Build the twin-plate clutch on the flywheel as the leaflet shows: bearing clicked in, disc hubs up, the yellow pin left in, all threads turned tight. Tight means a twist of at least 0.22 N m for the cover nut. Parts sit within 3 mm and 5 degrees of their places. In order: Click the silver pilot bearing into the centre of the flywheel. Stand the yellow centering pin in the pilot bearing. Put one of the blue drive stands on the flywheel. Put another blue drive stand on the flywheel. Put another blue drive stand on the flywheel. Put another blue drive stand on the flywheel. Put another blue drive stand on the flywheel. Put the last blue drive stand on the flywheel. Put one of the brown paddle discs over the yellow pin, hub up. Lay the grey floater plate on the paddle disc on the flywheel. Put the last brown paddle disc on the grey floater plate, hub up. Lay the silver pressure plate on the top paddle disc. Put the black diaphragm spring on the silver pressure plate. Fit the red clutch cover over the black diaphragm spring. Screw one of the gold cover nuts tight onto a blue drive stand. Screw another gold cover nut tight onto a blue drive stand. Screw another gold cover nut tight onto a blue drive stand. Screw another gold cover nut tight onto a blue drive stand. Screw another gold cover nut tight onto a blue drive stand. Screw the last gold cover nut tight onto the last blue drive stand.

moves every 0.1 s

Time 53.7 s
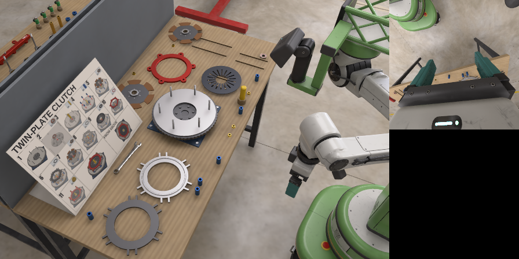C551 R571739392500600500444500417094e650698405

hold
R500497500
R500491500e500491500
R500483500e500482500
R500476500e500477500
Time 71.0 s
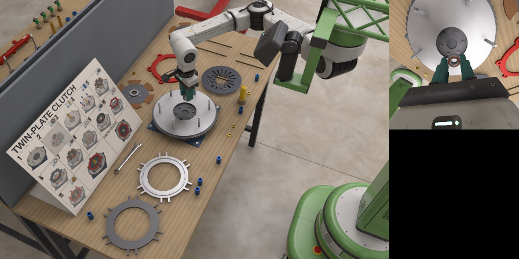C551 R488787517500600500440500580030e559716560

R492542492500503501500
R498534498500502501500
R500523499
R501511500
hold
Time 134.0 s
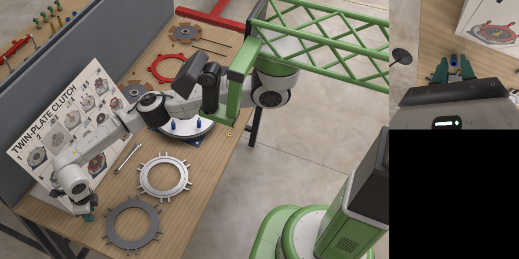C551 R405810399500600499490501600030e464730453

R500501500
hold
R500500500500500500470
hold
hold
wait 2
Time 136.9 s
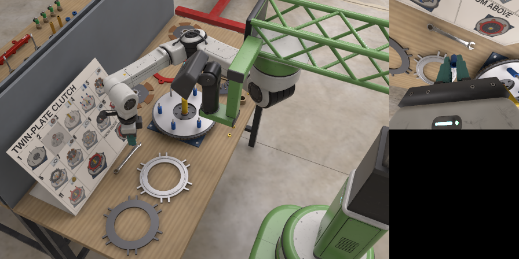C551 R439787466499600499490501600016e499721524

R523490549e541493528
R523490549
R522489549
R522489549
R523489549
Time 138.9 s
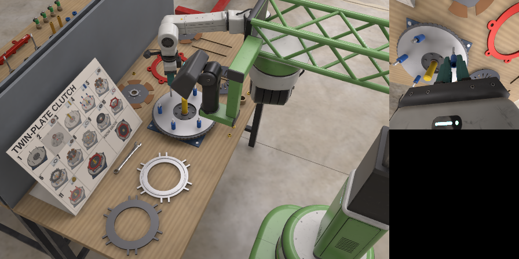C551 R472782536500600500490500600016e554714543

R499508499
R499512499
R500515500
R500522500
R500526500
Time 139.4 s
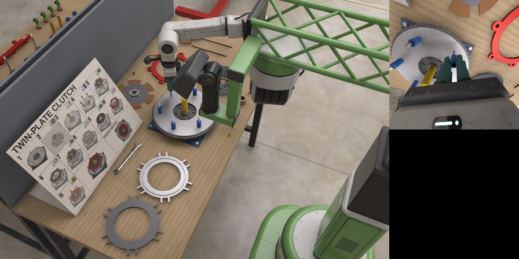C551 R471791536500600500490500600016e553718542

R500524500
R501519500
R500512500
R500508500
hold
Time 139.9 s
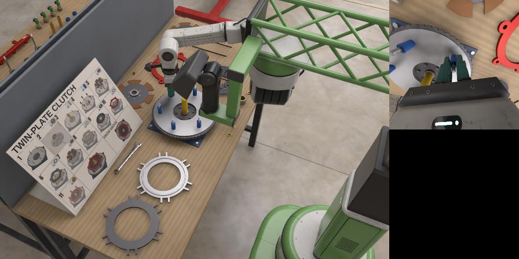C551 R471799536500600500490500600016e552722541

R501501500
hold
hold
R500500500500500500513
hold
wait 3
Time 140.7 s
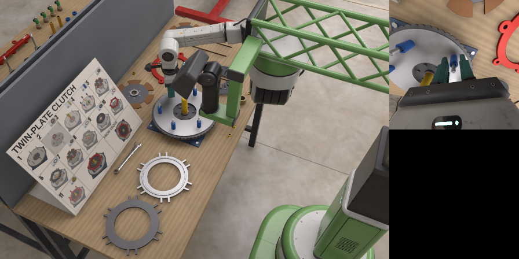C551 R471799536500600500490500600029e552722541

hold
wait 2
R500488500
R500475500500501500500
R498462501500503500500
R493459502500507500522
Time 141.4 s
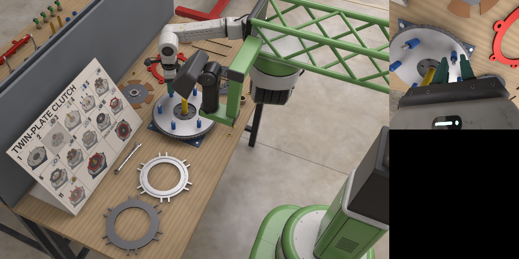C551 R471790536500600500492500600029e552717542

R481476506500518500500
R471498509500529500500
R465512511500535500500e465514495
R464516511500536500500
R464518511500536500500
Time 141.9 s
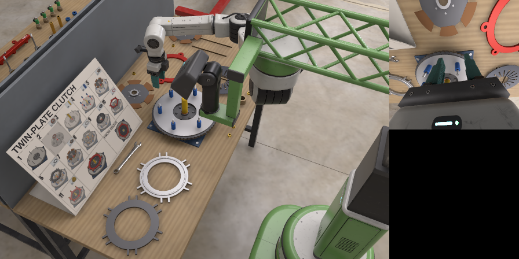C551 R457788541500600499540501591051e539718541

R464517511501536500500
R465517511501536500500
R465517511501536500500
R465516511501535501500
R467515510501533501500
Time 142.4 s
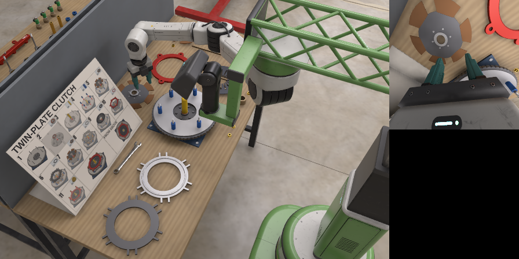C551 R438796547500600500587500549051e518723534

R473515509500528500500
R480515507500522500500
R488514504501515501500
R495513502501509501500
R499508501501504500500
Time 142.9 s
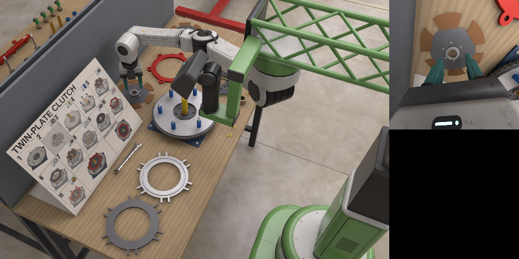C551 R429804550500600500599500515051e506726527

hold
hold
hold
R499507500
R498513501
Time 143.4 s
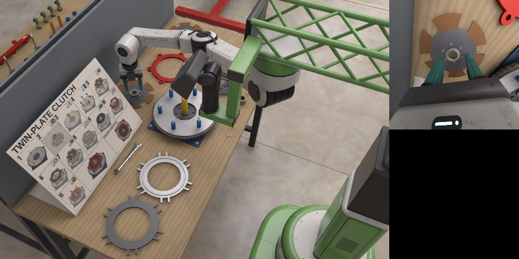C551 R429805550500600501599500514051e506727527

R498517501
R499516501
R499513500
R500509500
hold
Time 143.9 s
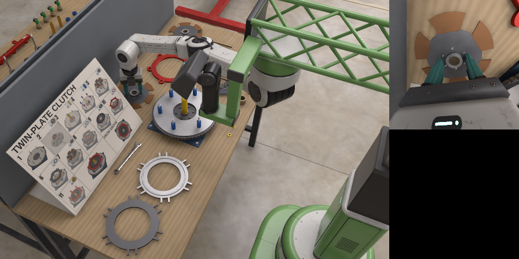C551 R428813550500600500599500514051e502730523

hold
hold
R500500500500500500460
R500500500500500500460
R500500500500500500460
R500499500500500500460
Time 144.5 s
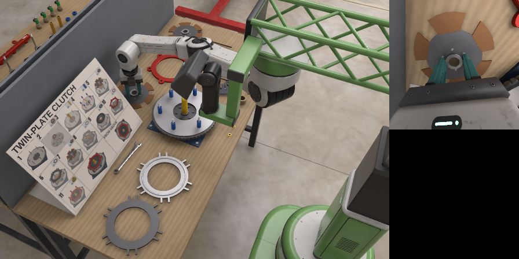C551 R428813550500600500599500514040e502731523

R500499500500500500460
hold
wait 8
R500490500
R501480500
R503465499
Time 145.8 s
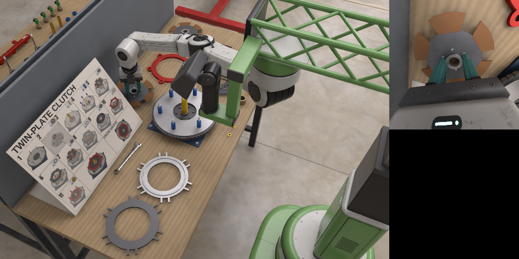C551 R428809550500600501599500514040e504729524

R507455496499498500500
R515451490499496500500
R525454485500494500500
R535463480500492500500
R541472476499490500500
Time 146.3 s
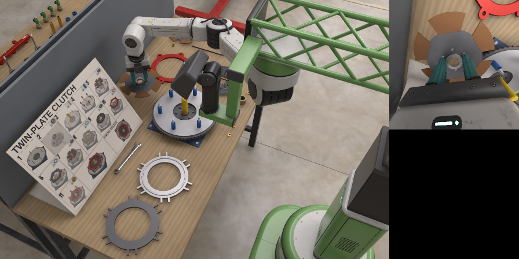C551 R440788543500600501597500524040e520719536

R544480472499489500500e546498515
R546484471499488499500
R546486471499488499500
R547486472500488499500
R547486472500488500500
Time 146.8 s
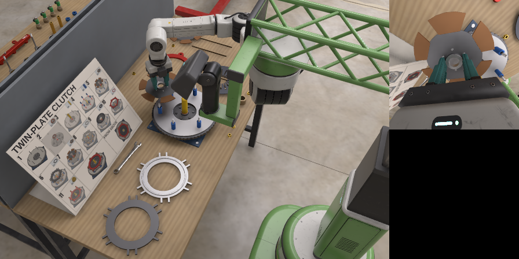C551 R464781529500600501590500544040e543717542

R546486472499489500500
R543486473499489499500
R539488475499490499500
R532494480500492500500
R525501485500494500500
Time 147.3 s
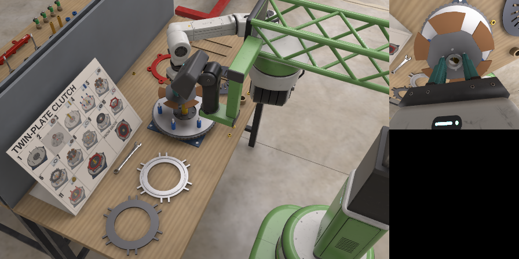C551 R484776517500600501581500558040e561714542

R514506491
R505508495499498499500
R501506499
R500501500500500500500
hold
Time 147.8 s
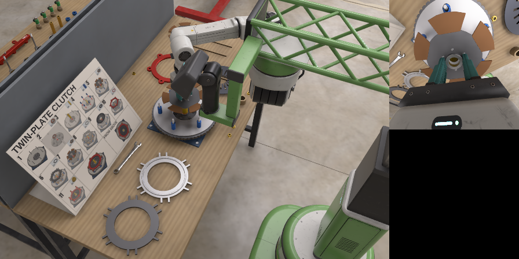C551 R486780515500600500580499560040e564716542

hold
hold
R500503499
R500508499
R500515499
R500521500
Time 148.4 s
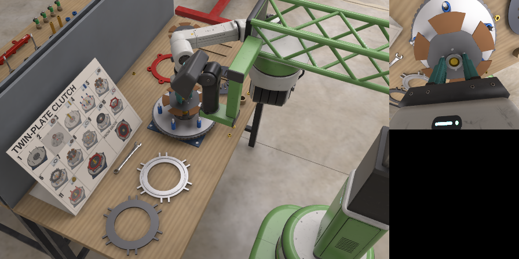C551 R486785515500600500580499560040e564718541

R500527500e502521495
R501530500e501522494
R501528500e500517495
R500522499e500511497
R500514500e500507498
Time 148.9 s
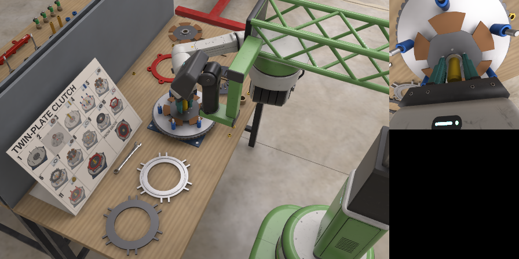C551 R486800515500600500580499560040e564728539

R500508500e501504499
R500503500e501503499
Re501500500
hold
hold
R501499500500500500510
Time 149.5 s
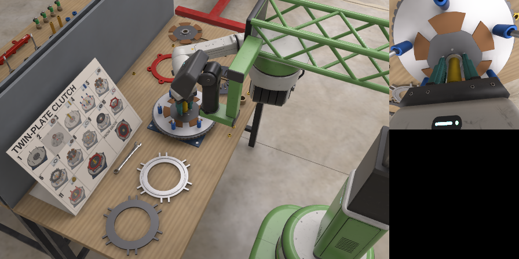C551 R486802515500600500580500560040e564729538

hold
hold
R500499499
hold
hold
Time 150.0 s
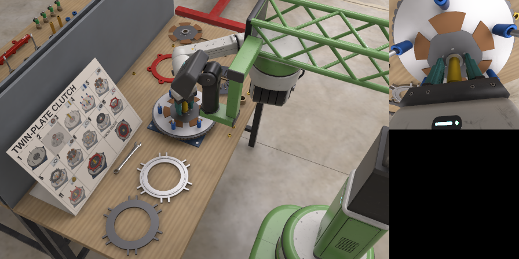C551 R486802515500600500580500560050e564729538

hold
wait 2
R500488500
R500475500
R500460500
R500452499500499500500
